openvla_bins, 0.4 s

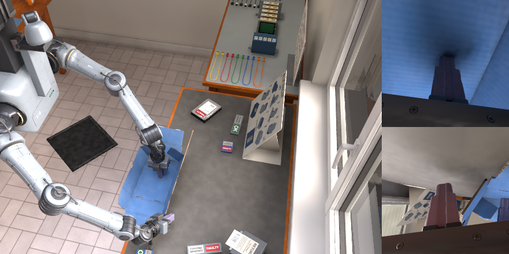R -86 397 1694, 52 -13 84, -85 -7 51, 0. L -145 231 1869, 5 71 70, 97 14 -21, 0. Base. Camera 2310, 0 -67 -74

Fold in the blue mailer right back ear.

128 128 127 128 128 128 0 128 128 128 128 128 128 0 128 128 128
